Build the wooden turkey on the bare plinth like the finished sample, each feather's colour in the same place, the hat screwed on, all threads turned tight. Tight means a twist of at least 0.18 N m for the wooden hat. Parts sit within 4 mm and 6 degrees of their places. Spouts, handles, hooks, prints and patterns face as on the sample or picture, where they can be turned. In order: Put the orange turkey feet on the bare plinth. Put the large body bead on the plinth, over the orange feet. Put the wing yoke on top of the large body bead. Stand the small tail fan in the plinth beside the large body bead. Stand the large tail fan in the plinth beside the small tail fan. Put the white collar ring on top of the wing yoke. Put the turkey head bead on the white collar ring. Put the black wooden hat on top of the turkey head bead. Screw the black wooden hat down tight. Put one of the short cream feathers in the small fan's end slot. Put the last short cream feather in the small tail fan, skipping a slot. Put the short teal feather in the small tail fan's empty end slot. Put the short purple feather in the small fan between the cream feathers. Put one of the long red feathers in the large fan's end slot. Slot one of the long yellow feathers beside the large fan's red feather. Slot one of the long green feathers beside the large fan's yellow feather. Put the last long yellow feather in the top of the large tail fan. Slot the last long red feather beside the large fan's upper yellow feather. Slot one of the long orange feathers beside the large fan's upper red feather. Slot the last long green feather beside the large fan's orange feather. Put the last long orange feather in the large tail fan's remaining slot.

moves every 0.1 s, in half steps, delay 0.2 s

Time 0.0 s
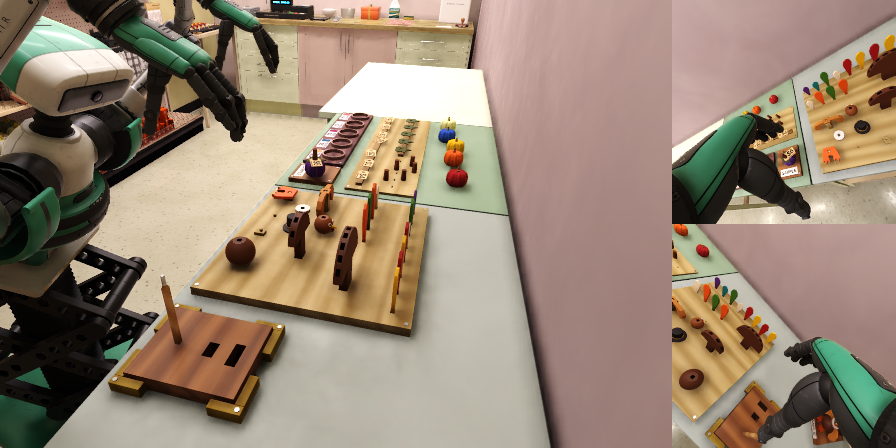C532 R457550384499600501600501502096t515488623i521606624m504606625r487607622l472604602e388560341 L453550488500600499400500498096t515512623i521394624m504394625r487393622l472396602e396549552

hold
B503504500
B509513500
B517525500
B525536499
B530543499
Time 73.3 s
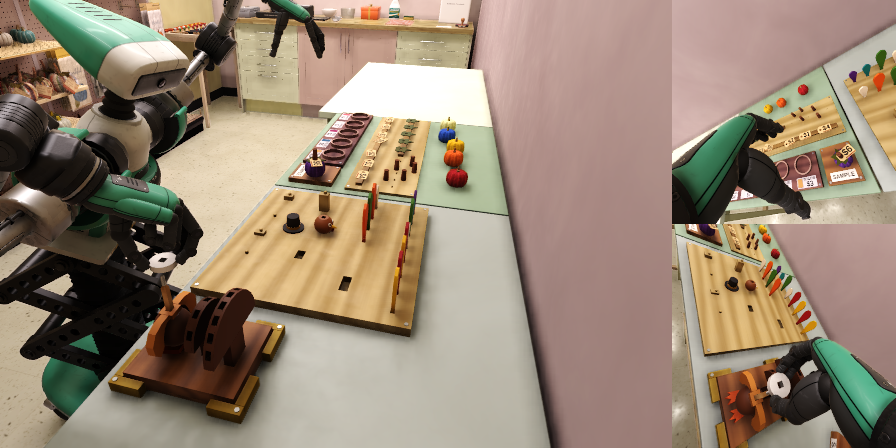C532 R445588362500600501587499550030t514525624i523570625m506570624r490543556l478542551e368599356 L477550534500600499400500498096t515512623i521394624m504394625r487393622l472396602e412554589

hold
hold
hold
R500500502500500498500
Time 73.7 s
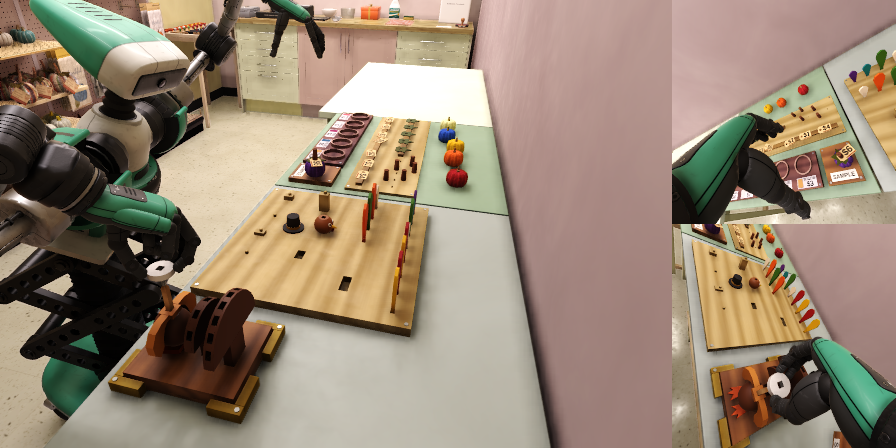C532 R444590362500600501586500551030t514525624i523570625m506570624r490543556l478542551e367600356 L477550534500600499400500498096t515512623i521394624m504394625r487393622l472396602e412554589

R498504500504500496500
R498508498506498496500
R498510498
R500510500
R500510502
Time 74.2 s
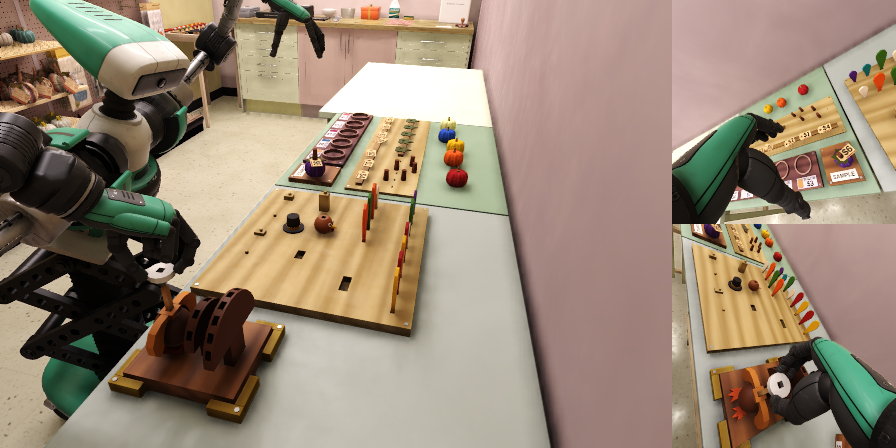C532 R444591362502600504586497551030t514525624i523570625m506570624r490543556l478542551e366601357 L477550534500600499400500498096t515512623i521394624m504394625r487393622l472396602e412554589

R500510502
R500510500
R498510498
R498510500
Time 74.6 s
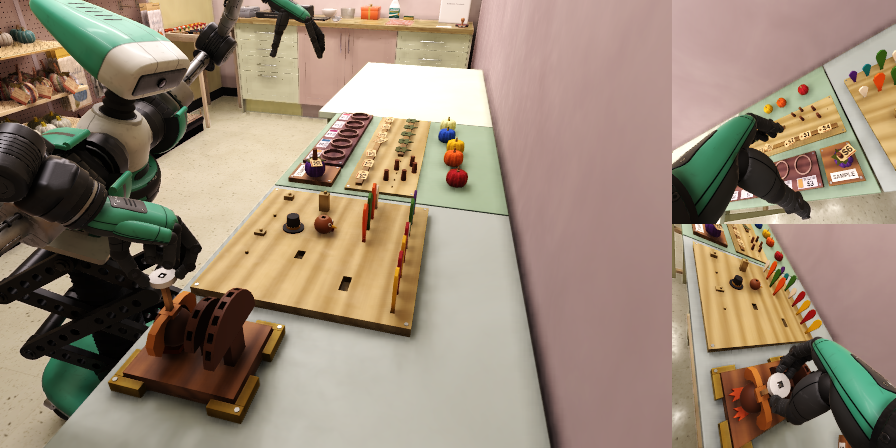C532 R444594362502600504586497552030t514525624i523570625m506570624r490543556l478542551e364602357 L477550534500600499400500498096t515512623i521394624m504394625r487393622l472396602e412554589

R500510500
R500510500
R500506500
hold
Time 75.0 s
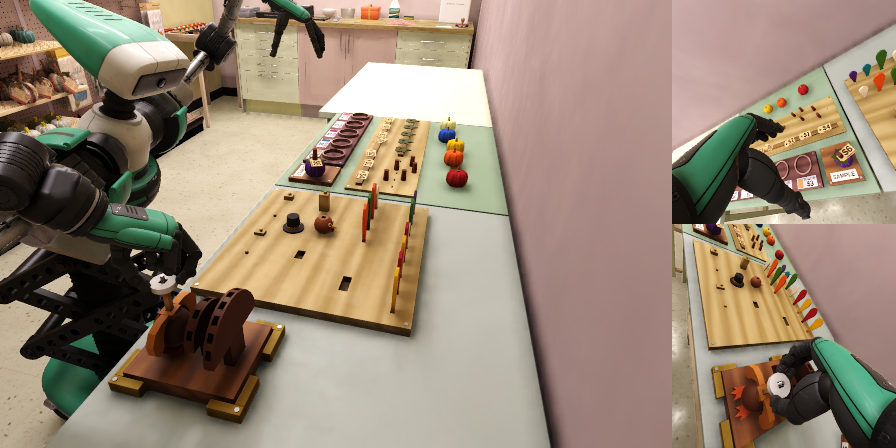C532 R444596362501600504586497551030t514525624i523570625m506570624r490543556l478542551e363602357 L477550534500600499400500498096t515512623i521394624m504394625r487393622l472396602e412554589

hold
R500518500502498500500
R500534500502496500500
R498542500502492500500
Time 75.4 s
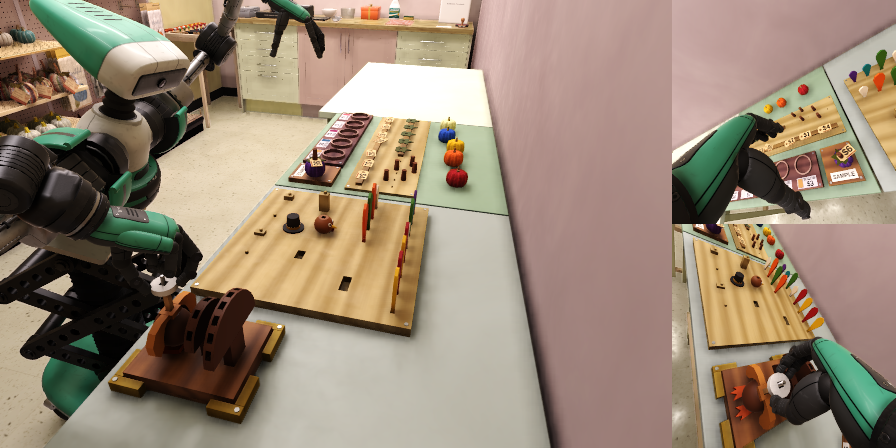C532 R444597362502600504586497552030t514525624i523570625m506570624r490543556l478542551e362603357 L477550534500600499400500498096t515512623i521394624m504394625r487393622l472396602e412554589

R500538500502490500500
R500526498500490500500
R500514500500490500500t500508499i499495499m501497500
Rt500503500i500498500m500499500
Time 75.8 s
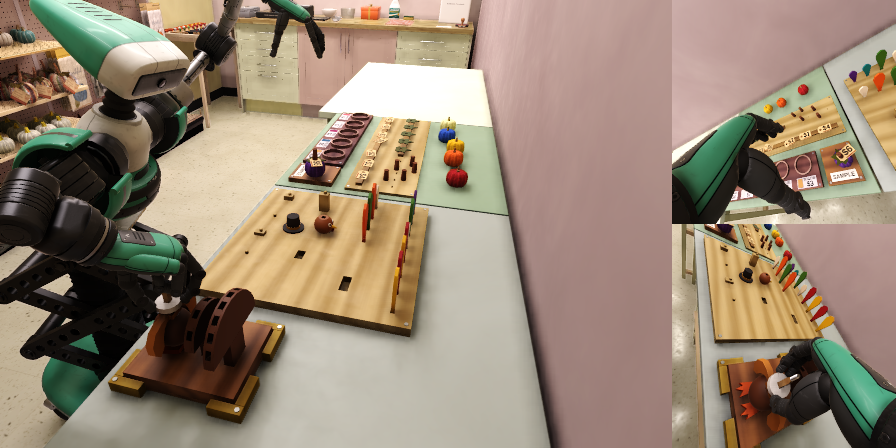C532 R444605362501600505582496556030t514525624i523570625m506570624r490543556l478542551e359605358 L477550534500600499400500498096t515512623i521394624m504394625r487393622l472396602e412554589

Rt500499500i500501500m500501500
Rt500499500i500501500
Rt500498500i500502500m500502500
Rt500498500i500502500m500503500
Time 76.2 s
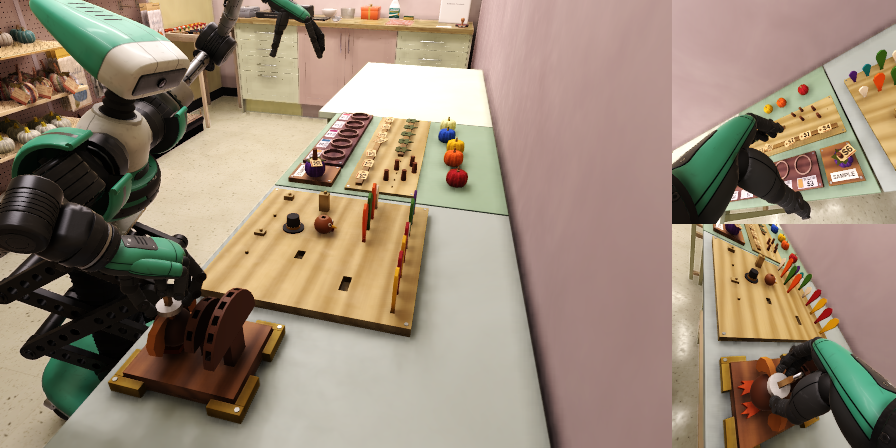C532 R444606362501600505580496559033t514523624i524571626m506571625r490543556l478542551e359605358 L477550534500600499400500498096t515512623i521394624m504394625r487393622l472396602e412554589

Rt500495500i500505500m500505500r500499501l500499501
Rm500503500r500499502l500500503
Rt501496500r500498506l500499504
Rr500499504l501497504
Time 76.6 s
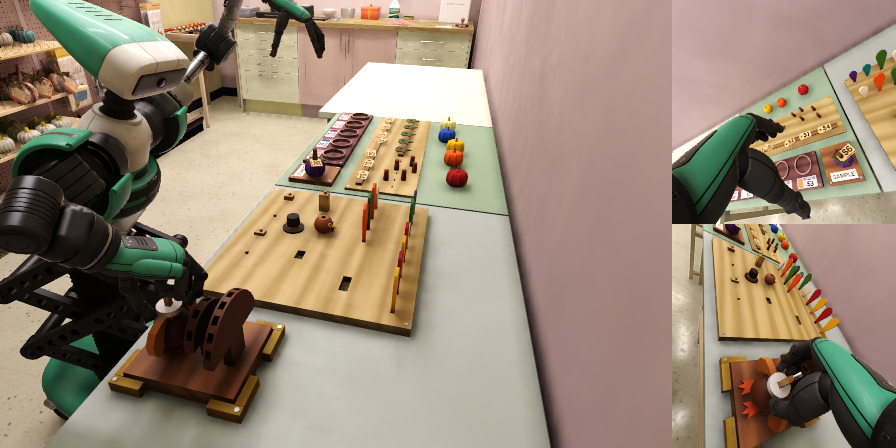C532 R444606362501600505580496559040t514520624i524574626m506575625r490543556l478541552e359605358 L477550534500600499400500498096t515512623i521394624m504394625r487393622l472396602e412554589

Rr500498506l501498505
Rm500501500r500499505
hold
R500496500l500500502
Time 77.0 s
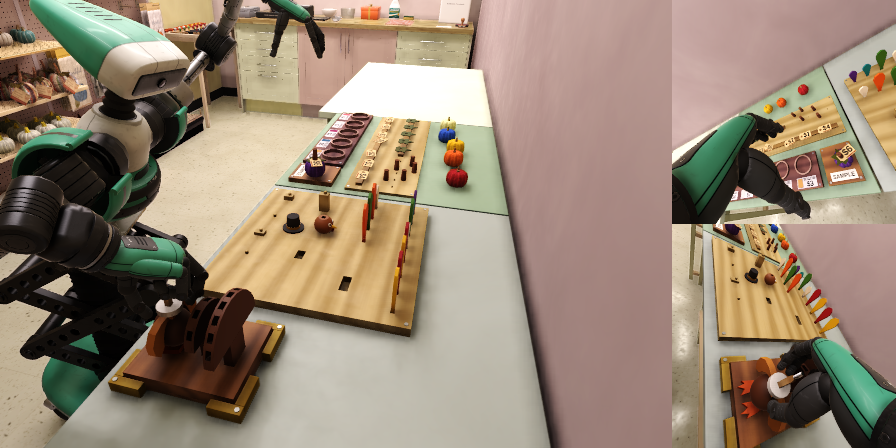C532 R444606362501600505580496559044t515517624i524576626m506576625r490540563l479539557e359605358 L477550534500600499400500498096t515512623i521394624m504394625r487393622l472396602e412554589

R500488500r500500501
R500472500
R500456500
R508438505500496500500
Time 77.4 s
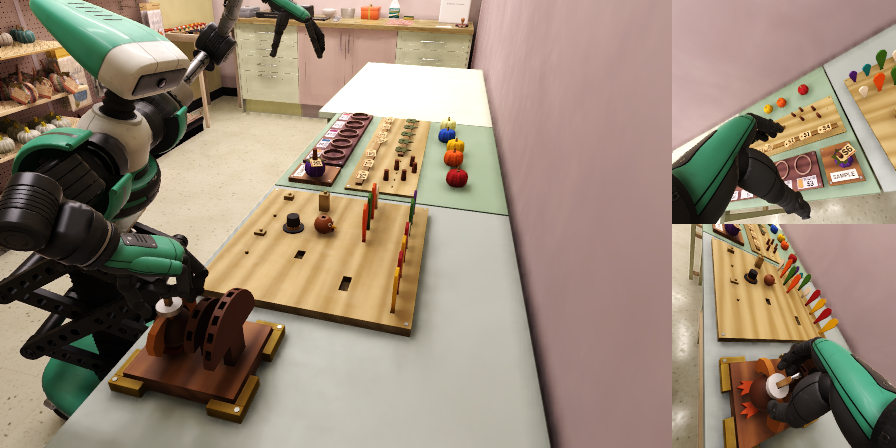C532 R444605362501600505580496559044t515517624i524576626m506577625r490540566l478539560e359604358 L477550534500600499400500498096t515512623i521394624m504394625r487393622l472396602e412554589

R521428512500490500500t500497500i500503500m500503500
R542440531498482500500t500495500i500504500m500504500
R558464551498474500500t500496500i500504500
R563492571498468500500
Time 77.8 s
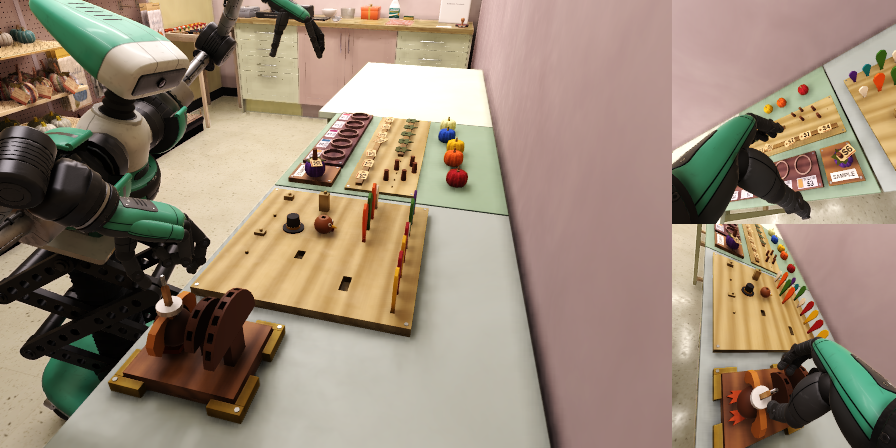C532 R447592364501600506577496563047t515516624i524578626m506578625r490540566l478539560e367599356 L477550534500600499400500498096t515512623i521394624m504394625r487393622l472396602e412554588

R557516585498466500500
R553526593498466500500
R553528595500466498500
R553530595500466498500
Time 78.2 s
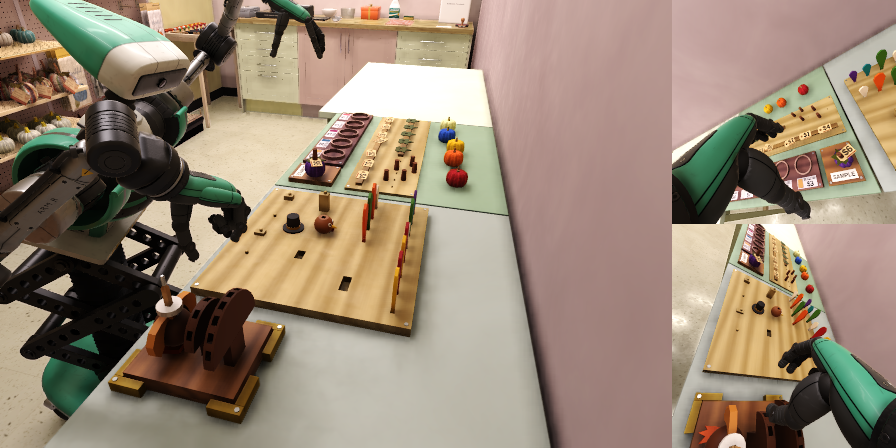C532 R460591379499600504560498580052t515513624i524581626m506581625r490540566l478539560e379591355 L477550534500600499400500498096t515512623i521394624m504394625r487393622l472396602e412554589

R553530595500466498500
R553530595500466498500
R553530595498468498500
R551528594498468500500e576476528
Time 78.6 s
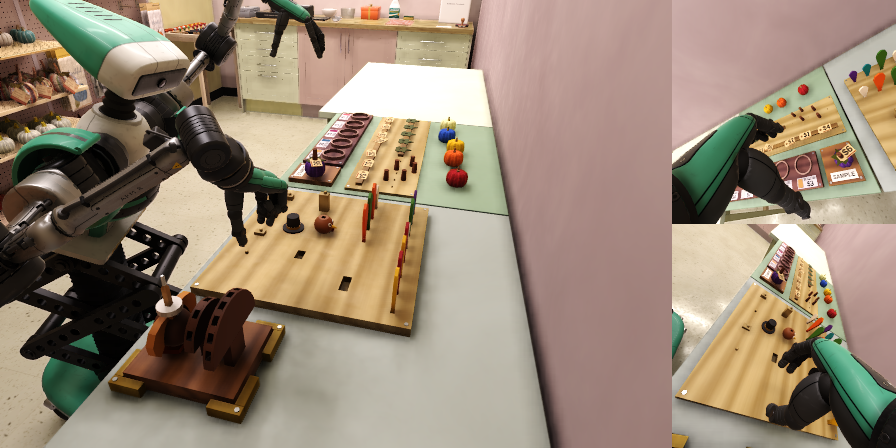C532 R471598400499600503538497592052t515513624i524581626m506581625r490540566l478539560e391587357 L477550534500600499400500498096t515512623i521394624m504394625r487393622l472396602e412554588

R551528594500466498500e579474536 Le504504498
R551528592500466498500
R553532593498466498500
R555526595498466498500
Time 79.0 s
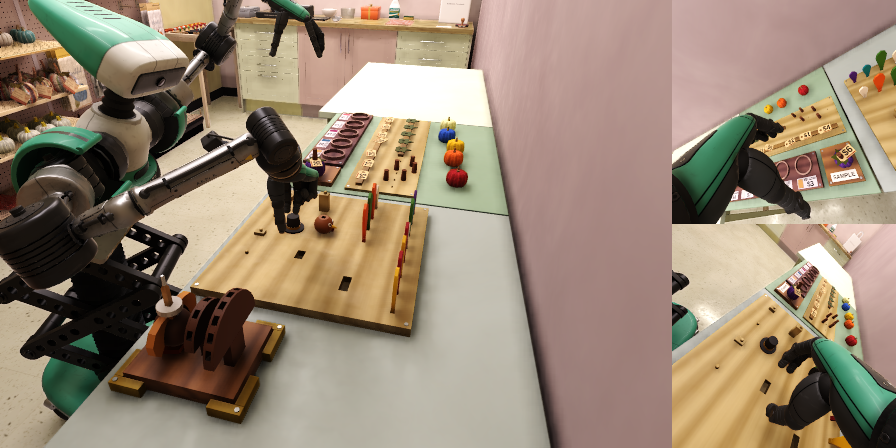C532 R482604420499600502514498599052t515513624i524581626m506581625r490540566l478539560e408582363 L477550534500600499400500498096t515512623i521394624m504394625r487393622l472396602e412554589

R551528592500468498500
R544528580500472498500e569496566
R533528561498478498500e554498556
R519524536500488498500e530500532
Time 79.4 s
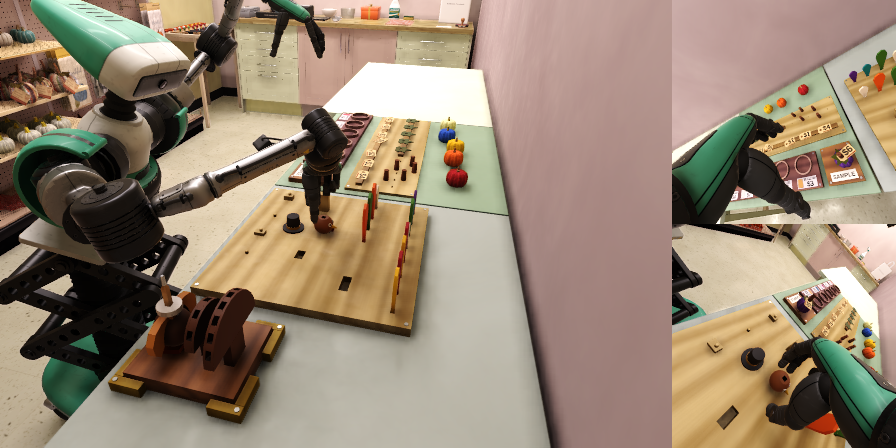C532 R493611440499600501490499599052t515513624i524581626m506581625r490540566l478539560e427581376 L477550534500600499400500498096t515512623i521394624m504394625r487393622l472396602e413555588

R507518513500496500500
R500510500
hold
hold
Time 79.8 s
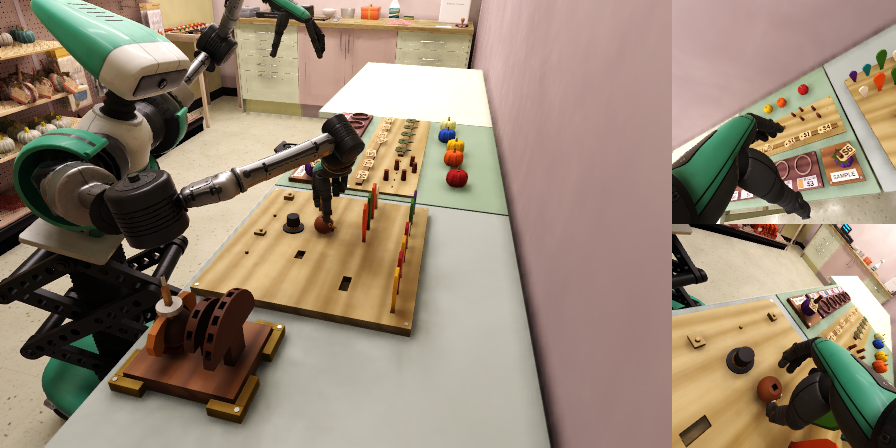C532 R497615446499600500482500598052t515513624i524581626m506581625r490540566l478539560e434580384 L477550534500600499400500498096t515512623i521394624m504394625r487393622l472396602e413555588

hold
R500512500
R500526500
R500534500
R498530500t500504500i500497500m500498500
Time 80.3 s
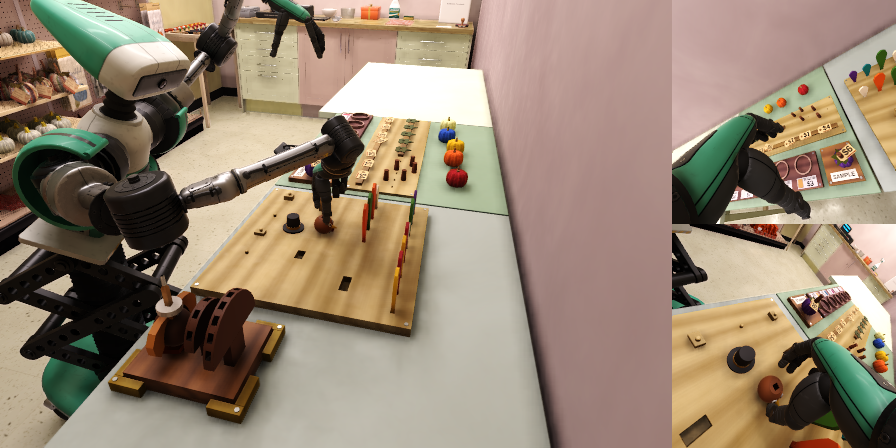C532 R497617446499600500482500598052t515513624i524581626m506581625r490540566l478539560e434581384 L477550534500600499400500498096t515512623i521394624m504394625r487393622l472396602e413555588

R498520500t500509500i500492500m500492500
Rt500513500i500488500m500489500
R500502502t500511500i500488500m500489500
Rt500501500i500499500m501500500
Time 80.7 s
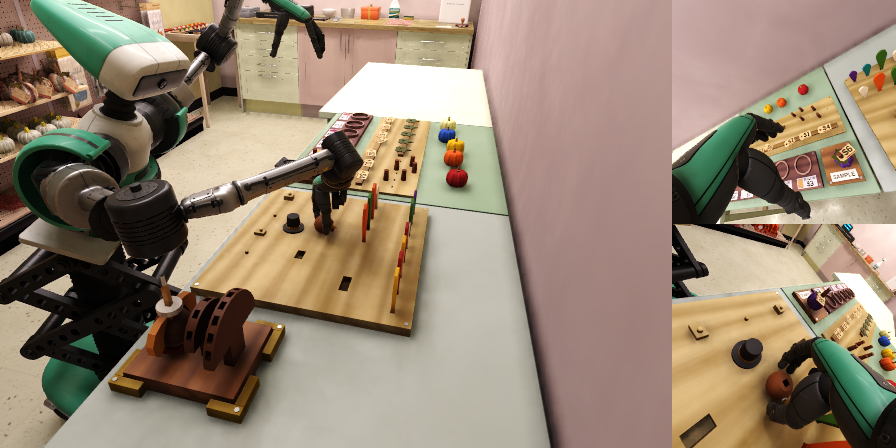C532 R497623446499600500482500598046t515517624i524578626m506578625r490540566l478539560e434584383 L477550534500600499400500498096t515512623i521394624m504394625r487393622l472396602e413555588

Rt501507498i499498499m500499499r500500498l501500498
R500502498500498500500t502515496i499496498m500497498r500500497l501500497
Rt502516496i499493498m499494498
Rt501516496i499490498m500491498r500500497l501500497
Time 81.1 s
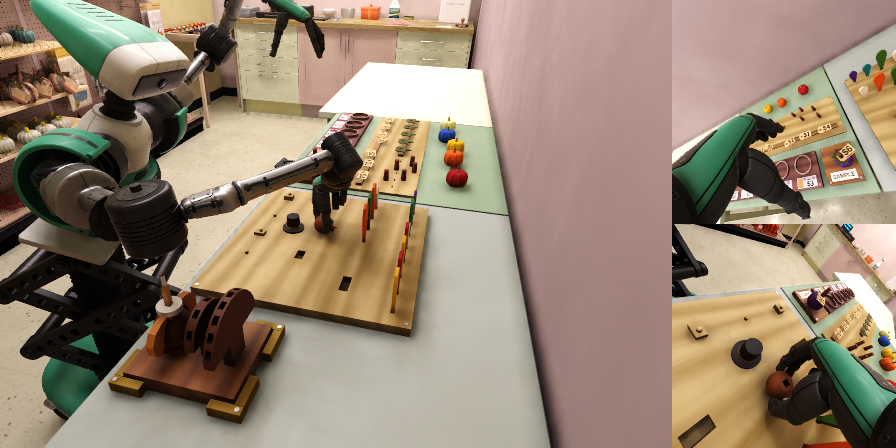C532 R497623446499600500482500598037t515521625i524572626m507573625r490540566l479539560e434584383 L477550534500600499400500498096t515512623i521394624m504394625r487393622l472396602e413555588

R498498502r500500497
R498494502l500500498
R500482500m500492498r500500497l500500498
R500470496500504500500
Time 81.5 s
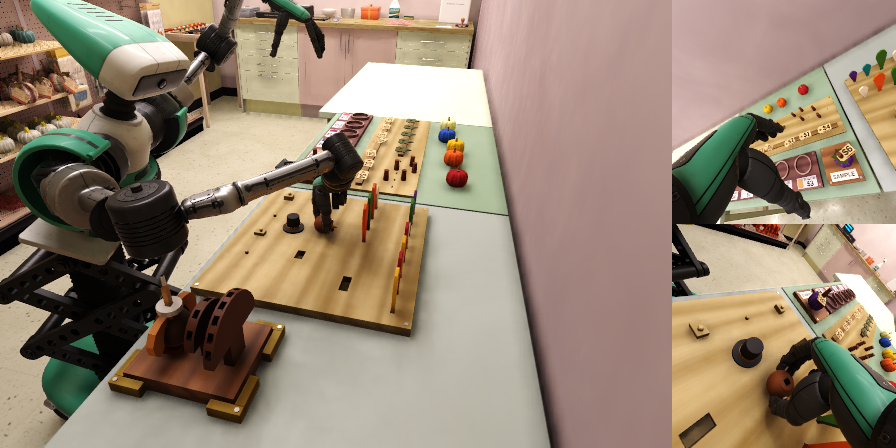C532 R497623446499600500481500598034t515523624i524572625m506572625r490540562l479539556e434584383 L477550534500600499400500498096t515512623i521394624m504394625r487393622l472396602e413555588

R495466490500512500500r500501497l500501498
R489466481500520500500
R486474471500528500500e463490463
R485480465500534500500r499501499l500501498e453492456
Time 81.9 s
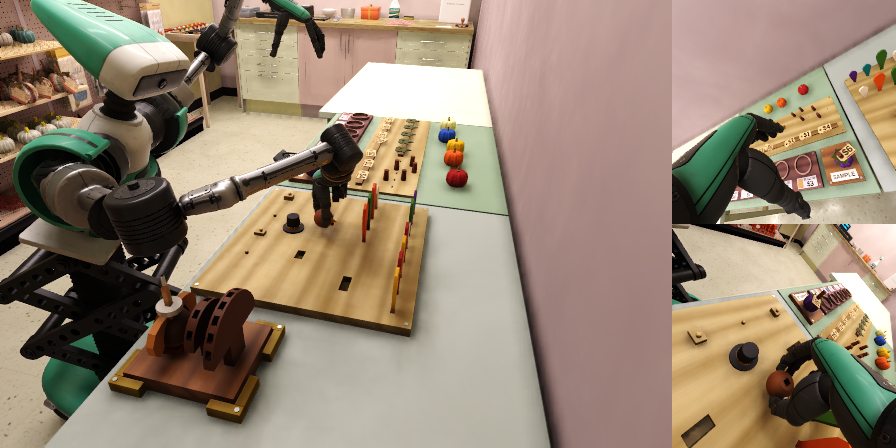C532 R497618446499600500485500599034t515523624i524572625m506572625r491540559l479540554e433583383 L477550534500600499400500498096t515512623i521394624m504394625r487393622l472396602e413555588

R483484463500538500500e451496456
R483484463500538500500e451494460
R483486463500538500500r500501499l500501499
R483484463500538500500
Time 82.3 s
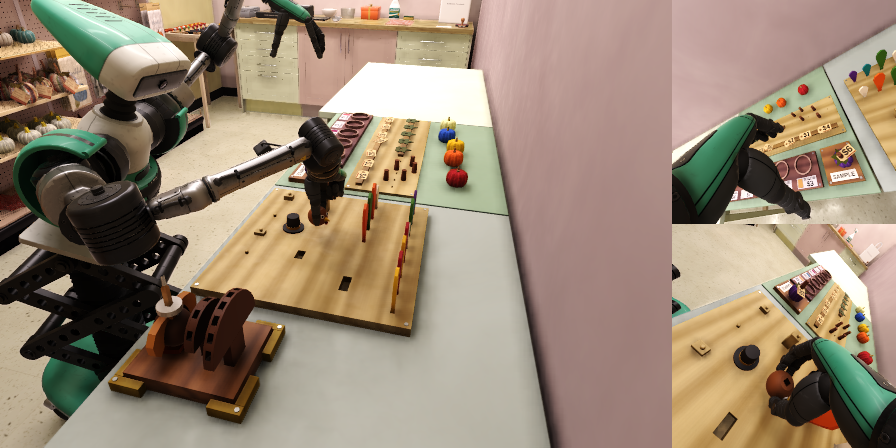C532 R494614439499600500509500600034t515523624i524572625m506572625r490541557l478541551e424581374 L477550534500600499400500498096t515512623i521394624m504394625r487393622l472396602e413555588

R483484463500538500500
R483484463500538500500
R483484463500538500500
R481484462500538500500
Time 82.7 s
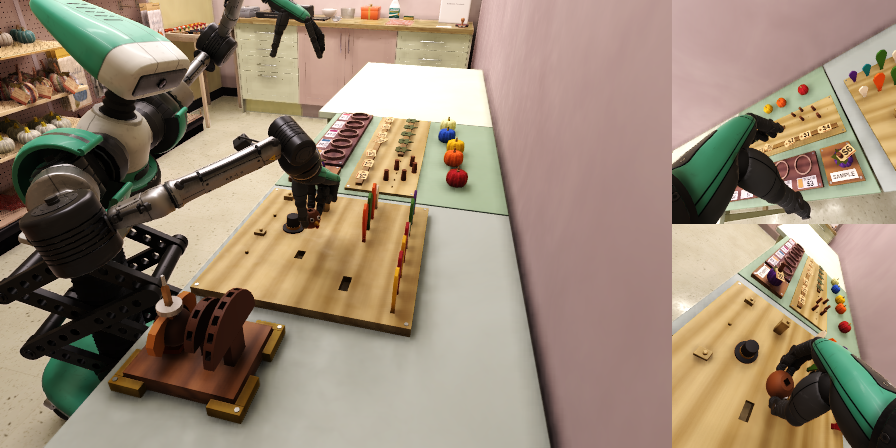C532 R490610431499600501536500593034t515523624i524572625m506572625r490542556l478542551e414581367 L477550534500600499400500498096t515512623i521394624m504394625r487393622l472396602e413554588

R481484462500536500500
R481484464500536500500
R481484464500538500500
R481484462500538500500
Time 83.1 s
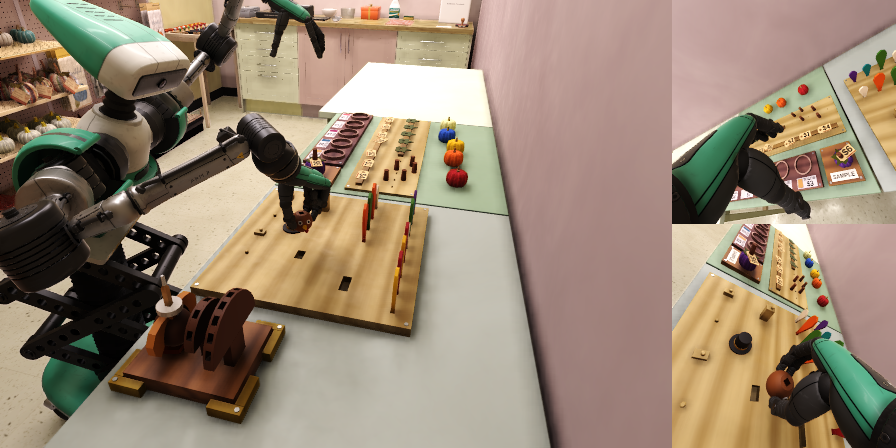C532 R486607422499600501561500579034t515523624i524572625m506572625r490542556l478542551e405583362 L477550534500600499400500498096t515512623i521394624m504394625r487393622l472396602e413554588

R479484462500538500500
R479484462500538500500
R477486464498538502500
R477484464498538502500
